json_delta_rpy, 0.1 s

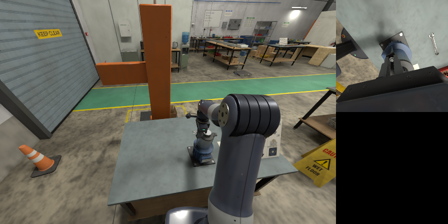R 527 -4 1016, 0 0 -100, 100 3 0, 12. Base. Camera 27 159 1580, 79 6 -61, 8 -100 0

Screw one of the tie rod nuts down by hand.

{"arm": {"position": {"x": -0.1, "y": 0.0, "z": 0.0}, "rotation": {"roll": -0.1, "pitch": -0.5, "yaw": -12.6}, "grip": 0.00}}
